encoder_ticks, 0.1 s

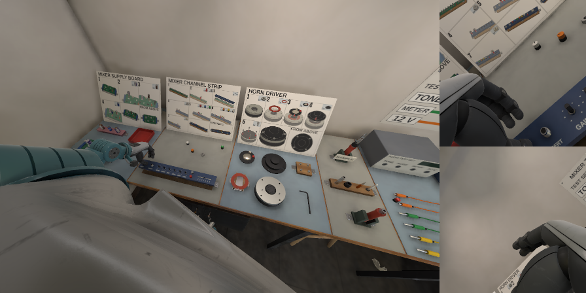R joints 9 44 20 106 121 -59 36, 438 -300 448, 0 100 10, 100 0 2, 96, tips 15 -12 123, 21 106 124, 4 106 125. L joints -48 39 37 106 50 -40 6, 233 564 56, 0 0 -100, -94 -35 0, 26, tips 15 -26 124, 24 -68 125, 6 -67 125. Torso joints 429. Base. Head 35 50. Camera 96 44 642, 53 37 -77, 57 -82 0
2155,2546,2277,3251,3428,1379,2461,96,15,-12,123,21,106,124,4,106,125,1506,2489,2471,3256,2614,1590,2118,26,15,-26,124,24,-68,125,6,-67,125,429,0,0,2048,2446,2616

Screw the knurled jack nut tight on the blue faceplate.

2155,2546,2277,3251,3427,1379,2462,96,15,-12,123,21,106,124,4,106,125,1470,2481,2490,3256,2645,1612,2090,27,15,-26,124,24,-68,125,6,-67,125,429,0,0,2048,2447,2617
